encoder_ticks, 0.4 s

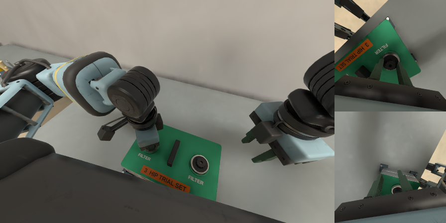R joints 119 45 -72 133 -77 103 -20, 352 -170 1001, 0 0 -100, -94 -34 0, 40. L joints 113 34 -78 135 94 -99 -137, 329 112 943, -1 0 -100, 85 53 -1, 36. Torso joints 390. Base. Camera 194 19 1287, 61 15 -78, 25 -97 0
3397,2561,1234,3566,1173,3224,1823,40,3333,2439,1159,3587,3114,920,487,36,390,0,0,2048

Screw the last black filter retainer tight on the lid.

3393,2561,1231,3567,1169,3222,1822,40,3342,2441,1144,3590,3110,930,1042,36,391,0,0,2048
